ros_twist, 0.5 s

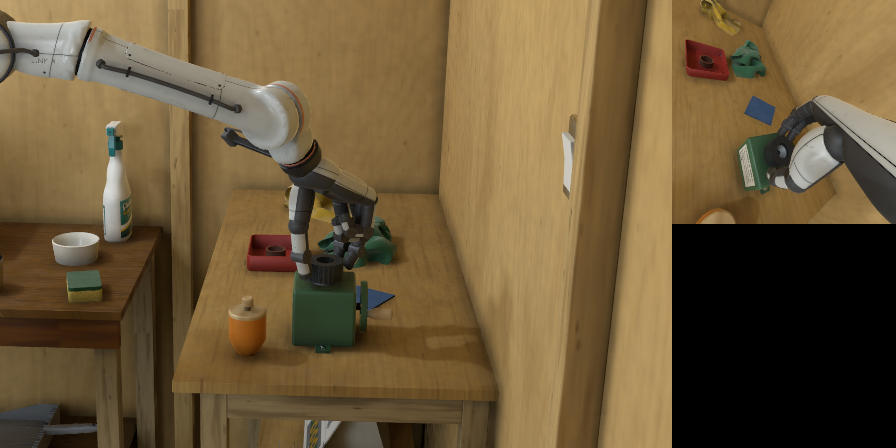R 713 25 129, 0 -1 -100, 81 58 0, 64, tips 22 24 177, 34 109 178, 9 109 178, -14 57 93, -30 55 84. Camera 398 -1622 726, 19 93 -30, 98 -19 3

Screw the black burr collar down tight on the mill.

twist: {linear: {x: 0.000, y: 0.000, z: 0.001}, angular: {x: 0.00, y: -0.01, z: 1.46}}
gripper: {position: 0.060}
thumb: {thumb_x: 0.000, thumb_y: 0.008, thumb_z: 0.000}
index: {index_x: 0.000, index_y: -0.007, index_z: 0.000}
middle: {middle_x: 0.000, middle_y: -0.008, middle_z: 0.000}
ring: {ring_x: 0.000, ring_y: 0.000, ring_z: 0.000}
little: {little_x: 0.000, little_y: 0.000, little_z: 0.000}
